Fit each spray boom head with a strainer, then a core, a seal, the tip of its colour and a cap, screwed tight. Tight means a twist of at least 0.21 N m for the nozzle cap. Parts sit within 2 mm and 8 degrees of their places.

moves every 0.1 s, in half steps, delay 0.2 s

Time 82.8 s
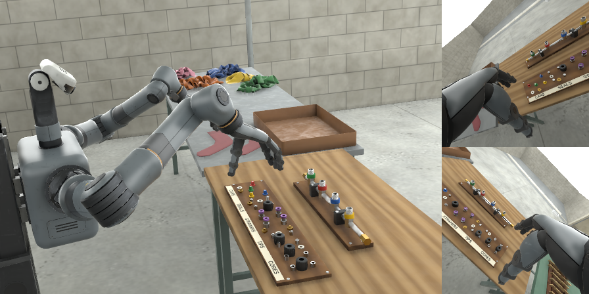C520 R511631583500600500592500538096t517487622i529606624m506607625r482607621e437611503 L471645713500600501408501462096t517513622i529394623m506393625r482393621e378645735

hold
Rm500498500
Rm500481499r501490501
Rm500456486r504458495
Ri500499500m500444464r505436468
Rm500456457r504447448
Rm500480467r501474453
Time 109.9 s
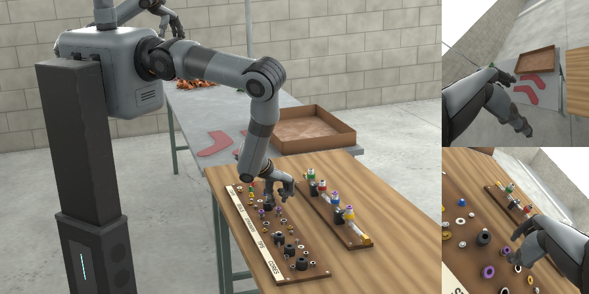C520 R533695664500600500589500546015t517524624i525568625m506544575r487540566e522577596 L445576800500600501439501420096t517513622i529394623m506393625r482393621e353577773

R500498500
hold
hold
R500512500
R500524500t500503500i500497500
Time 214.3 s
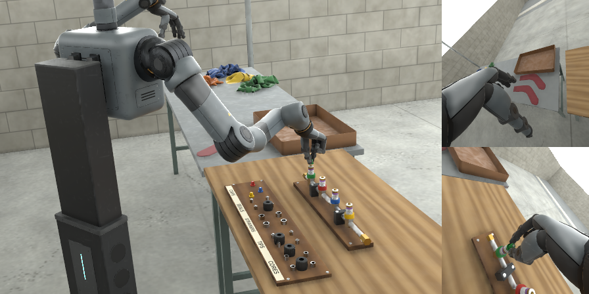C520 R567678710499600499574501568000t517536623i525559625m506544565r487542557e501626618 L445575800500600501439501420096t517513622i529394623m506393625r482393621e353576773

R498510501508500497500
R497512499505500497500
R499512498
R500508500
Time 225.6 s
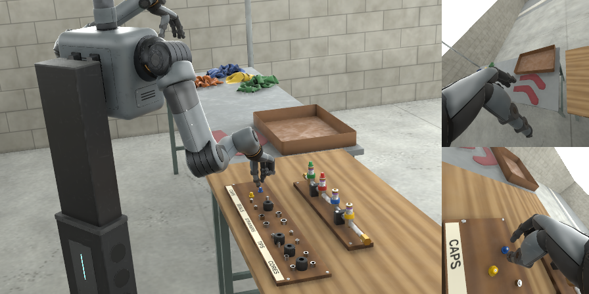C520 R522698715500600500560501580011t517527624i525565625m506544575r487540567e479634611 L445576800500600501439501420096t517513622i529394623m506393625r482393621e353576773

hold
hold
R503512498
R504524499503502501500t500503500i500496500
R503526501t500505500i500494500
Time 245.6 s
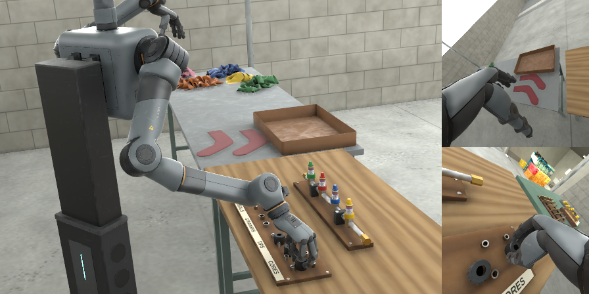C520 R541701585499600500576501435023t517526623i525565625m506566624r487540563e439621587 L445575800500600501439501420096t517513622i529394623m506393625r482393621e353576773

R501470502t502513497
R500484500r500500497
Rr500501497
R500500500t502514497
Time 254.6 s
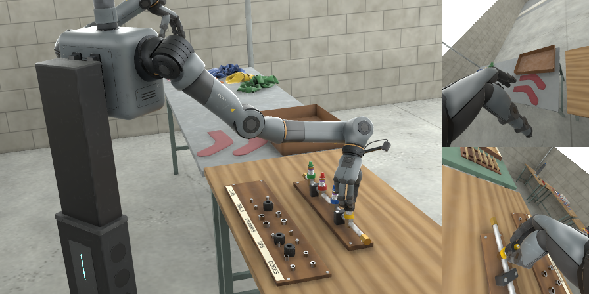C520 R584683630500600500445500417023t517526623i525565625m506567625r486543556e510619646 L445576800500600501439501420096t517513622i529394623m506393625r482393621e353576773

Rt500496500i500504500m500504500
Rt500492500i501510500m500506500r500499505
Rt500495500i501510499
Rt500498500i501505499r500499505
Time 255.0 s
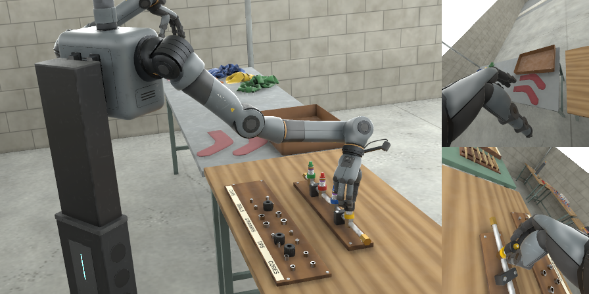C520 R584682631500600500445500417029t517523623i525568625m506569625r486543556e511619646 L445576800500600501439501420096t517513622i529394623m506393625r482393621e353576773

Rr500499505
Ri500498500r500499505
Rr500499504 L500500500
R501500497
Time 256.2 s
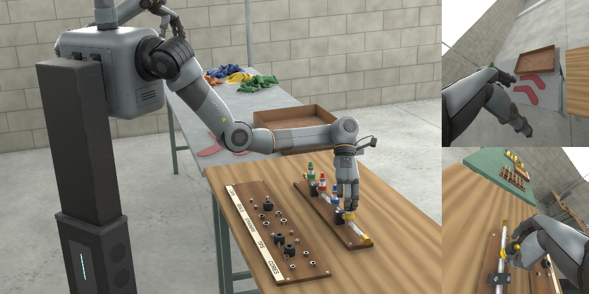C520 R584683630500600500494500400039t517519623i526575624m506574625r487540566e498630638 L445576800500600501439500420096t517513622i529394623m506393625r482393621e353576773

R501500502500386500500
R500500500501386502500e448486388
R500500500503386501500
R500498500503386501500
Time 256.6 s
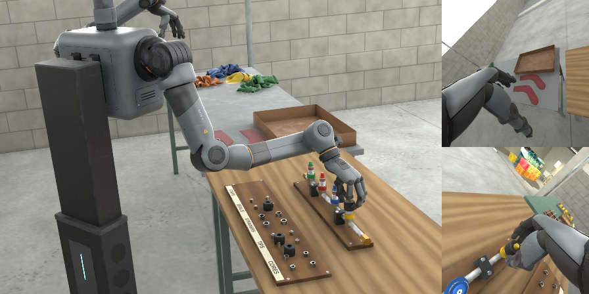C520 R584683631500600499573500431039t517519623i526575624m506574625r487540566e481635617 L445575800500600501439501420096t517513622i529394623m506393625r482393621e353576773

R501498497503390501500e510430388
R502498496503394501500
R503498498503402501500
R505496497503414501500
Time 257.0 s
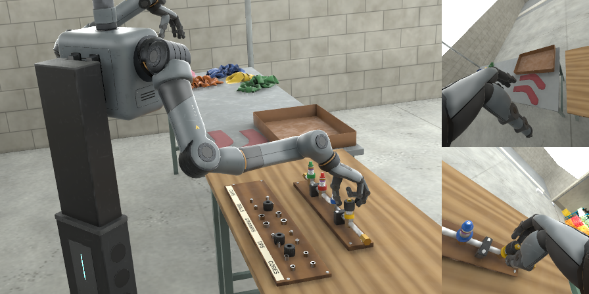C520 R583683631500600498599501511039t517519623i526575624m506574625r487540566e478625592 L445575800500600501439501420096t517513622i529394623m506393625r482393621e353576773

R505496497503422501500e567416468
R504496495501424502500
R505494497501424502500
R504492499503422501500t500501500i500499500m500498500
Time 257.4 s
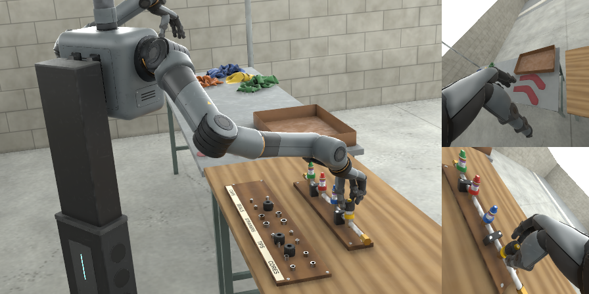C520 R583683631500600499570501571039t517519623i526575624m506574625r487540566e491605578 L445575800500600501439501420096t517513622i529394623m506393625r482393621e353576773

R504494499504410502500t500505500i500496500m500495500
R506494498502394503500m500495500
R506494501501390502500i500496500m500495500
R504494499501394502500t500504500i500496500m500495500
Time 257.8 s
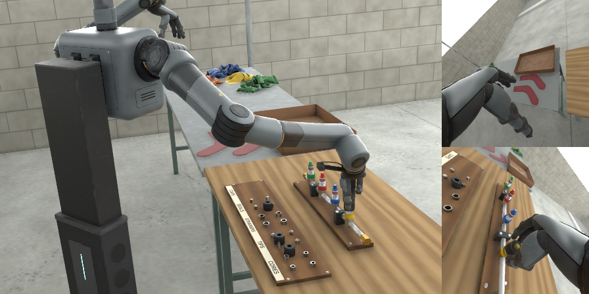C520 R583683630501600499514501599036t517520623i526573624m506573625r487540566e503603586 L445575800500600501439501420096t517513622i529394623m506393625r482393621e353577773

R503492501499430503500i500496500m500495500
R501490502t500504500i500496500m500499500
R498494497t500499500i500496500m500501500
R498494494500508500500i500498500
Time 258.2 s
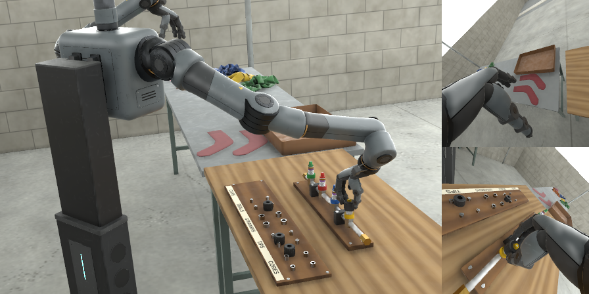C520 R584683631501600501445500584026t517524624i525568624m506566625r487540566e519602607 L445576800500600501440501420096t517513622i529394623m506393625r482393621e353577773

R501498497500544500500t501507499m500495499
R503502501500586500500t502515496i500495498m500491497r500500497
R503500501499606498500t502521494i499491497m500488496 L502500499
R500498500501612497500t502520494i499490497r500500497
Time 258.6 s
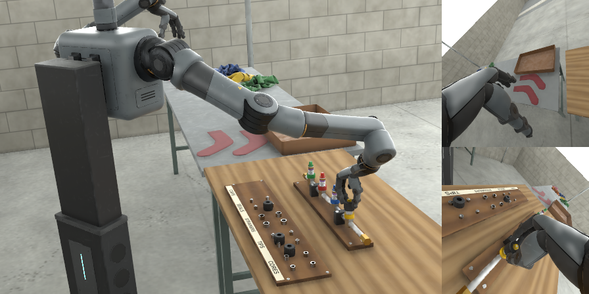C520 R583682630500600500456500590026t516524624i525567625m506567625r487540566e516602603 L445575800500600501440501420096t517513622i529394623m506393625r482393621e353576773

R501498502502604496500m500489496r500500497e431486423 L497498499
R502498503502590499500r500500497e444486448
R502498503502580499500e445512471
R502498503501578497500r500500497e441536486
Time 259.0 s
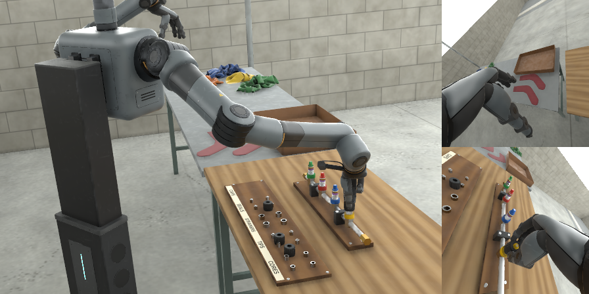C520 R583683630500600499533501594022t516527623i525566624m506566625r487540563e499602583 L445575800500600501439501420096t517513622i529394623m506393625r482393621e353576773

R502498503501580497500
R502498503502582496500
R502498503501590497500r500501498
R502500503499600498500
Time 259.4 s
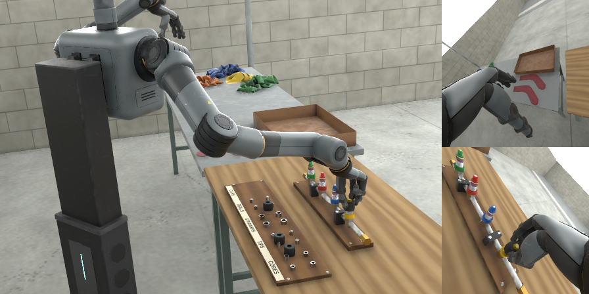C520 R583683631499600499581501559022t516527623i525566624m506565625r487540559e488608579 L445575800500600501439501420096t517513622i529394623m506393625r482393621e353576773

R502500503499608498500
R501500502499612498500t504519495r500501499
R503500501499614498500
R503500501499614498500
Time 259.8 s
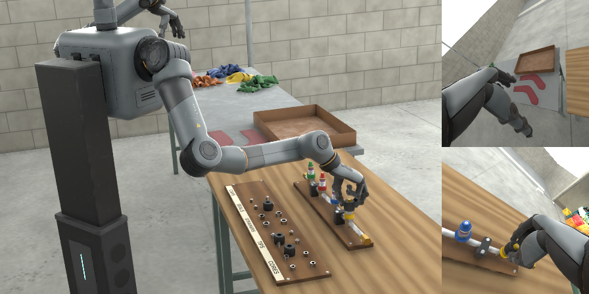C520 R583683631499600500599501489022t515527623i525566624m506565625r487541557e478627596 L445575800500600501439501420096t517513622i529394623m506393625r482393621e353576773

R503500501499616498500
R503500501497616499500
R503498501497614499500e582474599
R503498498498614501500
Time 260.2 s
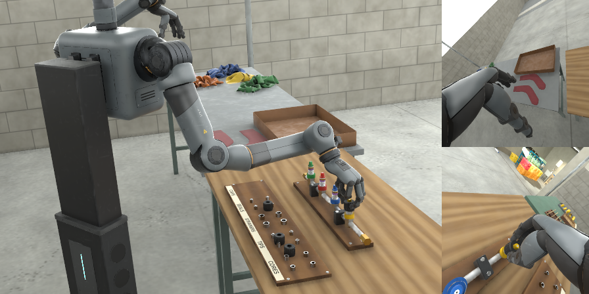C520 R584683631500600501557501418022t516526623i525565624m506565625r487542557e484635621 L445575800500600501439501420096t517513622i529394623m506393625r482393621e353576773

R503498498498614501500 L503500498
R503498498498608501500t503517495i499493498m500491496r500501500
R502498499498572501500t502507499i500497500m500496499
R502498499500528500500t500499500i500501500m500500499r500499500
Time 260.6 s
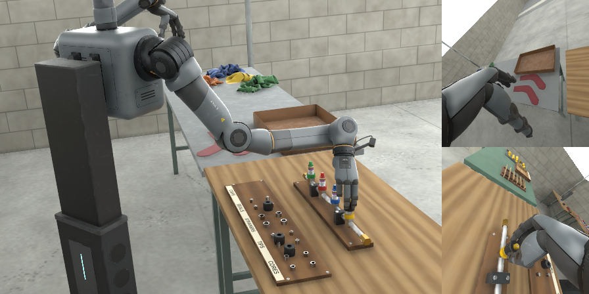C520 R584683631500600501474500403022t515526623i525565624m506565625r487542557e502627641 L445576800500600501440501420096t517513622i529394623m506393625r482393621e353576773

R502498499500506500500t501498500i500501500m500501500r500499500
Rt501498500i500502500m500501500
Rt501498500i500502500m500502500
R502498503t500496500i500505500m500505500 L498500501
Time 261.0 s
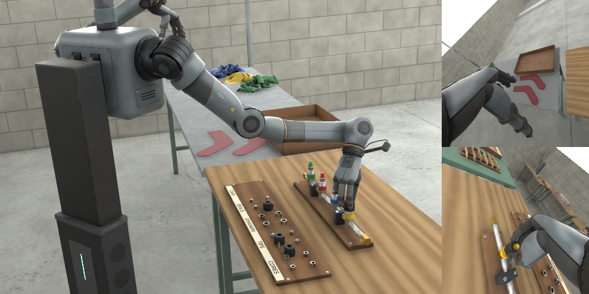C520 R584683630499600500445500417026t515524623i525566624m506567625r487542557e511619646 L445575800500600501439501420096t517513622i529394623m506393625r482393621e353576773

Rt501494500i501506500m500509499r500499505
R498500501t501496500r500498506
Ri500503500m500503500r500498506
Ri500502500r500500505
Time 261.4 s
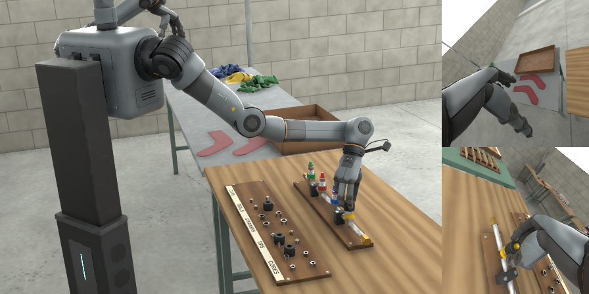C520 R585682630499600500445500417034t516521623i526571624m506572625r487541558e511619646 L445575800500600501439501420096t517513622i529394623m506393625r482393621e353576773

Rr500501504
Rr500501503
hold
hold
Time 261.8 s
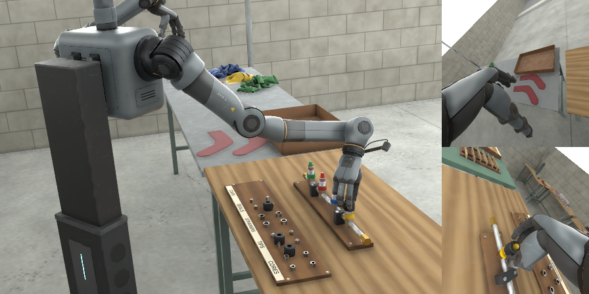C520 R584683630499600500445500417039t516519623i526574624m506575625r487540565e511619646 L445575800500600501439501420096t517513622i529394623m506393625r482393621e353576773

R500500500500452500500
R500500500500406500500
R496502501500390500500e404570427
R496500501500386500500
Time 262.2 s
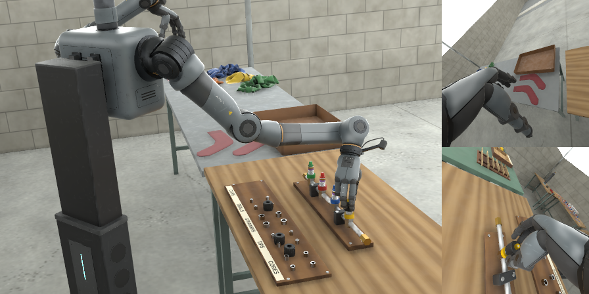C520 R585683631499600500467500406040t516518623i526575624m506575625r487541566e507622644 L445576800500600501439500420096t517513622i529394623m506393625r482393621e353576773

R496500501500386500500
R498502501500386500500
R499502503501386502500e437500389
R499500503501386502500
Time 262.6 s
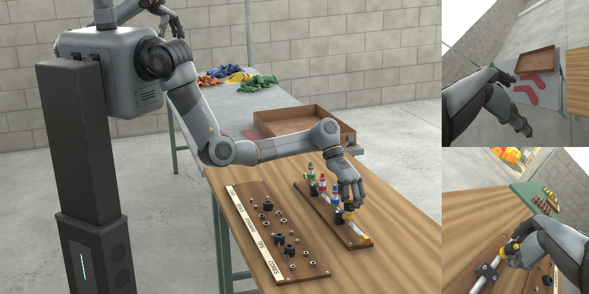C520 R584683631500600499550500414040t516518623i526575624m506575625r487541566e488634627 L445575800500600501439501420096t517513622i529394623m506393625r482393621e353576773

R500500500503386501500
R499498498503386501500e489444385
R501498497503390501500
R501498497503394501500
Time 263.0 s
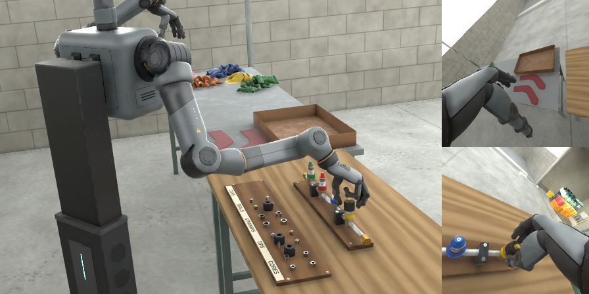C520 R584683631499600499599500483040t517518623i526575624m506575625r487541566e477632603 L445575800500600501439501420096t517513622i529394623m506393625r482393621e353576773

R503498498503406501500
R503498498503418501500
R503496498503424501500e568418472
R504496495501426502500
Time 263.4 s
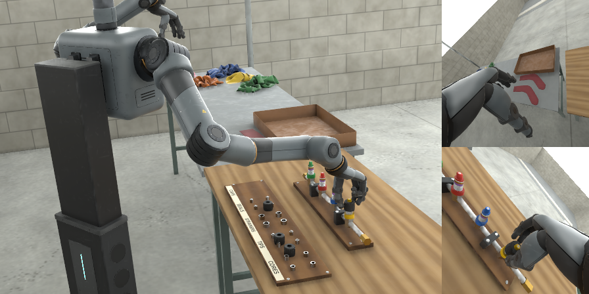C520 R583683631500600499583501556040t517518623i526575624m506575625r487541566e484613582 L445575800500600501439501420096t517513622i529394623m506393625r482393621e353576773

R504494495501424502500
R503494498501420502500t500502500i500498500m500498500 L500500500
R504496499502408503500t500505500i500496500m500495500
R504496499502394503500i500496500m500495500
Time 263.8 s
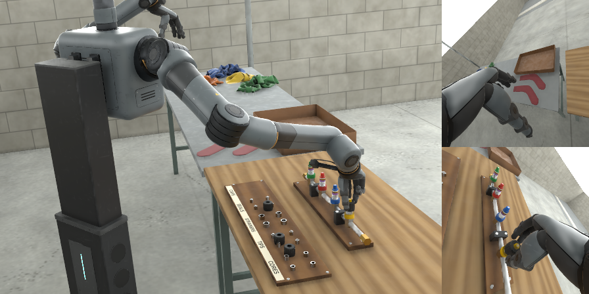C520 R583683630501600499538501592039t517518623i526575624m506575625r487541566e497601580 L445575800500600501439501420096t517513622i529394623m506393625r482393621e353576773

R503496501501390502500t500504500i500496500m500495500
R503494501501396502500t500504500i500496500m500495500
R502492499499434503500i500496500m500495500
R500492500499478503500t500504500i500496500m500495500
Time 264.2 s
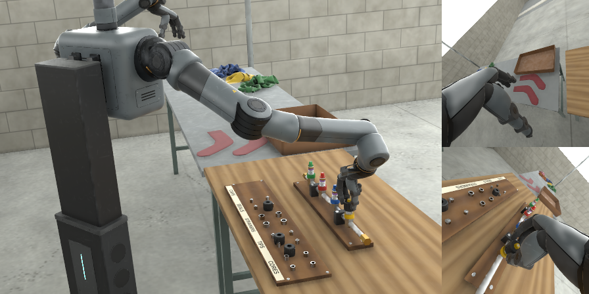C520 R583683630501600500461500592030t517523623i526570624m506569625r487541566e512603597 L445575800500600501439501420096t517513622i529394623m506393625r482393621e353576773

R498494497498500501500t500499500i500496500m500497500 L498498497
R499496496500512500500t501507499i500498500m500497499
R501498497500548500500t502515496i500495498m500494497r500500497
R502500499500588500500t502522494i499491497m500490495
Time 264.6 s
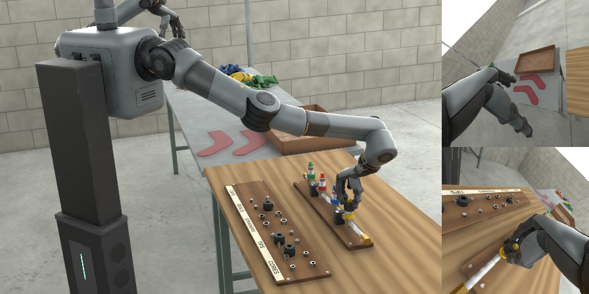C520 R583683631501600500445500584026t516524624i525567625m506566625r487541566e519602608 L445575800500600501439501420096t517513622i529394623m506393625r482393621e353576773

R499498498500608500500t502520494r500500497
R500496500501612497500t502520494i499490497m500489496r500500497
R501498502501600497500r500500497e432484425 L497500499
R501498502502586499500
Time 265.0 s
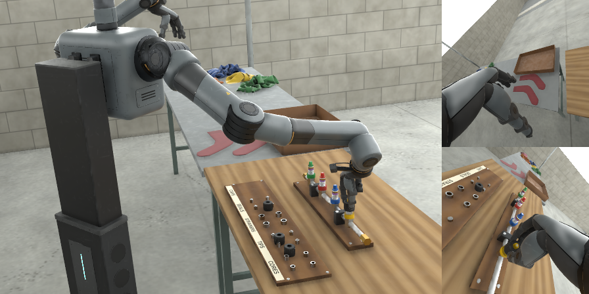C520 R583683630500600499507501600022t516528623i525567624m506566624r487541563e507603591 L445575800500600501439501420096t517513622i529394623m506393625r482393621e353576773

R502498503502578499500r500500497e450506468
R502498503501576497500e442536488 L501500502
R502498503502578496500
R502498503502578496500r500501498
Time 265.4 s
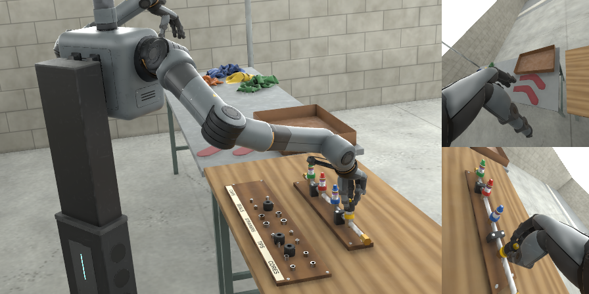C520 R583683630499600499566502575022t516527623i525566624m506565624r487541560e495602579 L445576800500600501439501420096t517513622i529394623m506393625r482393621e353576773

R502498503501588497500
R502500503501598497500
R502500503499606498500t504520494r500501499
R502500503499612498500
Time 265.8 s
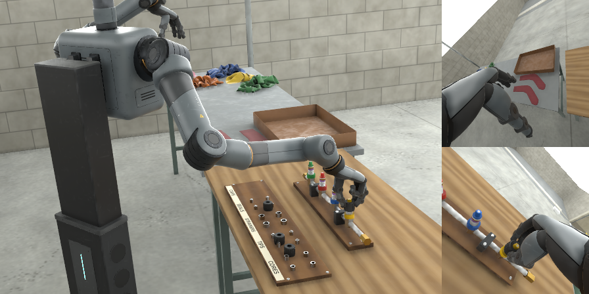C520 R583683631500600500598501522022t516527623i525566624m506565625r487542558e482617584 L445575800500600501439501420096t517513622i529394623m506393625r482393621e353576773

R503500501499616498500
R503500501499616498500e538532613
R503500501499616498500
R504498499499614498500
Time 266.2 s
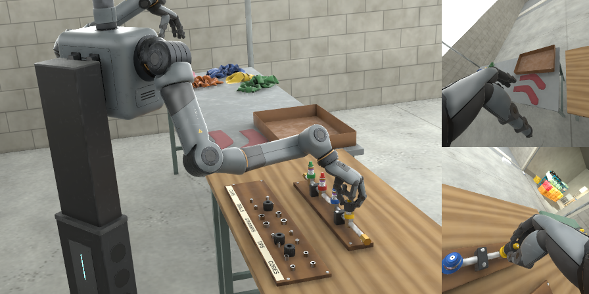C520 R584683631499600500581501442022t516527623i525566624m506565625r486542557e478633608 L445575800500600501439501420096t517513622i529394623m506393625r482393621e353576773

R504498499497614499500
R504498499498616501500
R505498497500614500500
R505498497499610498500t504518495i499492498m500490496 L503500498
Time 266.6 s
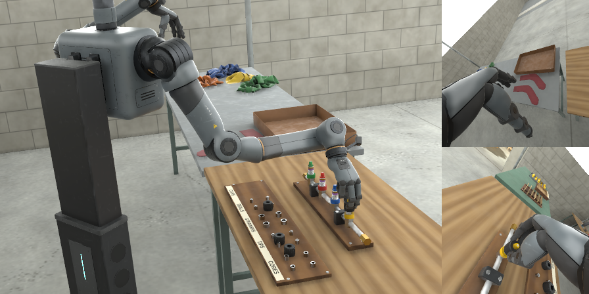C520 R584683631500600500508500400022t516527623i525566624m506565625r486542557e492633632 L445575800500600501440501420096t517513622i529394623m506393625r482393621e353576773

R503498498498576501500t502508498i500496499m500496498
R503498498498532501500t501500500i500501500m500499500
Rt500499500i500501500m500501500
Rt501498500i500502500m500501500
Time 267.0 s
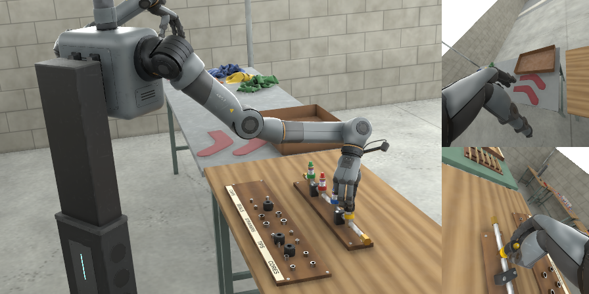C520 R584683631499600500446500416023t515527623i525566624m506566625r486542557e510620646 L445576800500600501440501420096t517513622i529394623m506393625r482393621e353576773

Rt501498500i500502500m500502500
Rt501497500i500504500m500504500 L500500500
Rt501494500i501506500m500509499r500499504
R501500502t501496500r500499505
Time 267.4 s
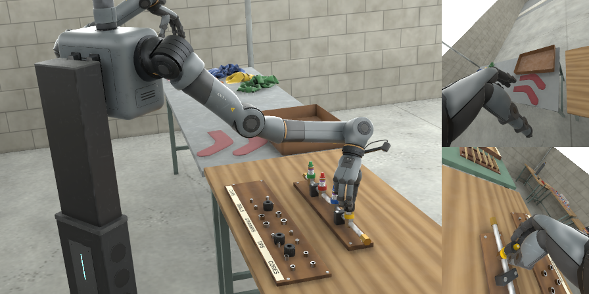C520 R584683630500600500445500417028t516523623i525568624m506568625r486542557e511619646 L445576800500600501439501420096t517513622i529394623m506393625r482393621e353576773

Rm500504499r500500506
R498498501r500499505
Rm500499500r500499505 L498500501
hold
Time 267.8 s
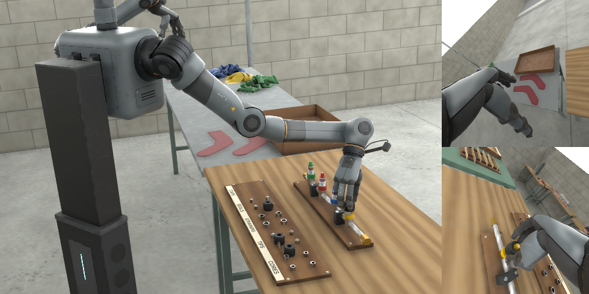C520 R585683630500600500445500417039t517519623i526574624m506575624r487542562e511619646 L445576800500600501439501420096t517513622i529394623m506393625r482393621e353576773

hold
R500500500500454500500e458540472
R500500500500406500500
R494502502501388502500
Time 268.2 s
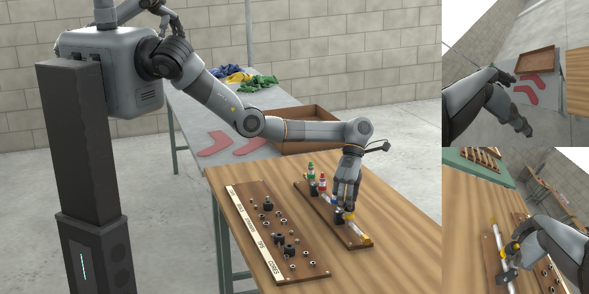C520 R585682630500600500449500414039t517519623i526574624m506575624r487540566e511619646 L445576800500600501439501420096t517513622i529394623m506393625r482393621e353576773

R494500502501386502500
R497502502500386500500
R498502501500386500500e425518393
R498502501501386502500
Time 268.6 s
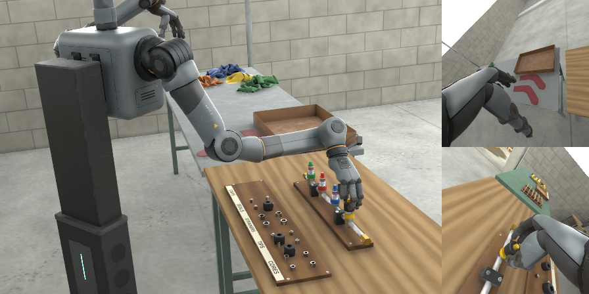C520 R584683631499600500530500405039t517519623i526574624m506575624r487540566e492633632 L445576800500600501439501420096t517513622i529394623m506393625r482393621e353576773

R498500501501386502500
R500498500502386499500e468462385
R500500500503386501500
R499498498503392501500
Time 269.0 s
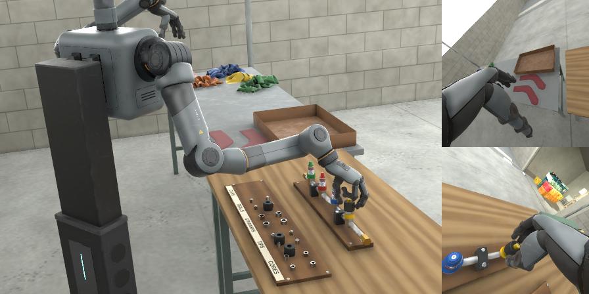C520 R584683631499600499592500462039t517519623i526574624m506575624r487540566e479633609 L445576800500600501439501420096t517513622i529394623m506393625r482393621e353577773

R502498499503398501500
R503498498503406501500
R502498496503418501500
R502498496501424502500
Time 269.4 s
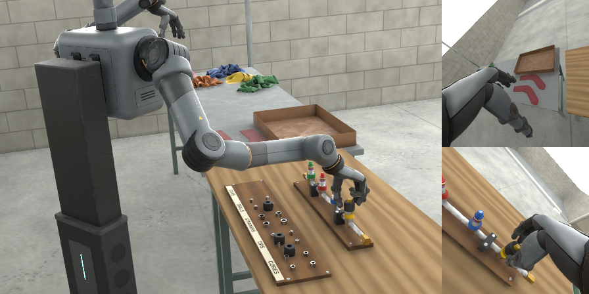C520 R583683631500600498591500541039t517519623i526574624m506575624r487540566e481619586 L445575800500600501439501420096t517513622i529394623m506393625r482393621e353576773

R504496495501426502500e562446500
R505494497501426502500
R503494501501424502500
R503496501502412503500t500504500i500496500m500496500 L500500500
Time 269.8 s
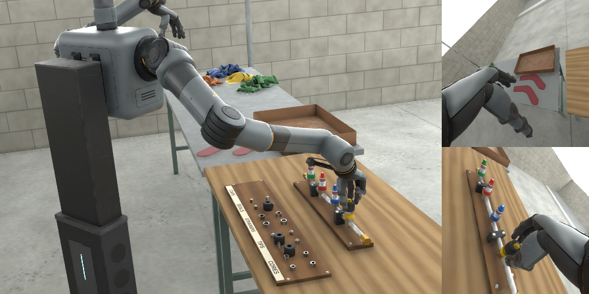C520 R583683630501600499553501585039t517519623i526574624m506575624r487540566e494601579 L445575800500600501439501420096t517513622i529394623m506393625r482393621e353576773

R503496498502396503500
R504496499501390502500t500504500m500496500
R504496499501392502500t500504500i500497500m500496500
R502492499501426502500i500497500m500496500
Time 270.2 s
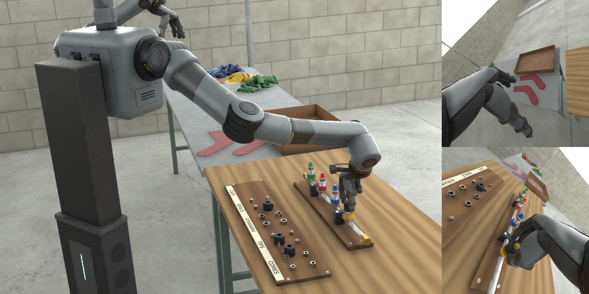C520 R583683630501600500484501599032t517522623i526571624m506571624r487540566e507603591 L445575800500600501439501420096t517513622i529394623m506393625r482393621e353576773

R498492501499470503500t500503500i500497500m500496500
R498496497498498501500t500499500i500497500m500496500 L496498498
R498496497500508500500i500497500m500496500
R501498497500538500500t500501500i500501500m500501500
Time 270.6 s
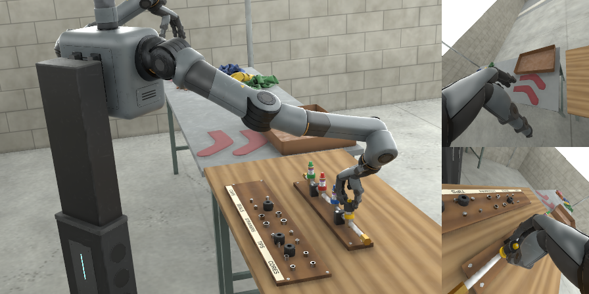C520 R584683631501600500444500583026t517524623i525568624m506567624r487540566e519602608 L445576800500600501440500420096t517513622i529394623m506393625r482393621e353576773

R502500499498580501500t501509499i500498500m500497499r500500499
R502500499500606500500t501517496i500494498m500494497r500500497
R500498500501614497500t502521494i499490497m500490496e415492396
R500498500501604497500t502519494r500500497
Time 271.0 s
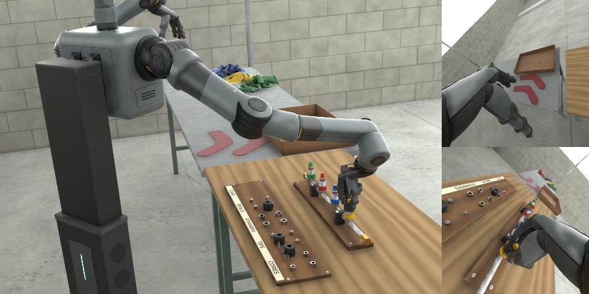C520 R584683630500600499481501598025t517526623i525568625m506567624r487541566e513603598 L445576800500600501439500420096t517513622i529394623m506393625r482393621e353576773

R501498502503588498500i499489497m500489496r500500497
R502498503503578498500e452500462
R501498504502576499500r500500497e446526480
R501498504501576497500t502519495m500491497r500500497
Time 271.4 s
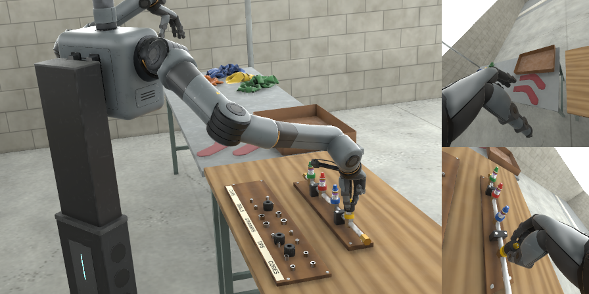C520 R583683630500600499552501585022t517528623i525567624m506566624r487541562e498600580 L445575800500600501439501420096t517513622i529394623m506393625r482393621e353576773

R502498503501576497500e437576524
R502498503501584497500r500501497
R502498503499596498500
R502500503499606498500 L499502503
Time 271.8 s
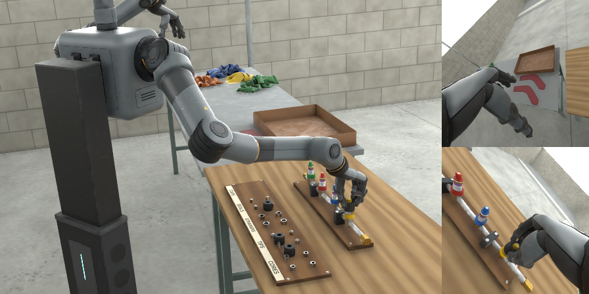C520 R583683631499600500591501542022t516527623i525567624m506565624r487541559e486611580 L445575800500600501439501420096t517513622i529394623m506393625r482393621e353576773

R502500503499612498500t503520494r500501499
R501500502499614498500e513554611
R503500501497614499500
R503500501497614499500
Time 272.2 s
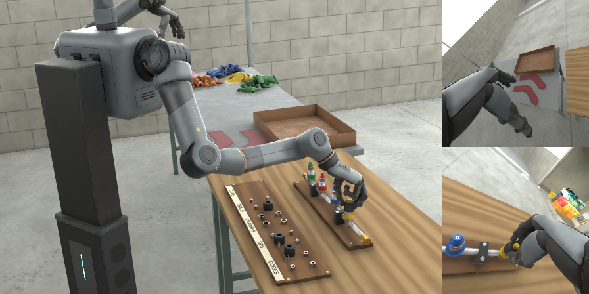C520 R584683631499600500593501464022t516527623i525566624m506565624r487542557e477630600 L445576800500600501439501420096t517513622i529394623m506393625r482393621e353576773

R504500499497614499500
R504498499498614501500
R503498498498614501500
R505498497498612501500 L503500498
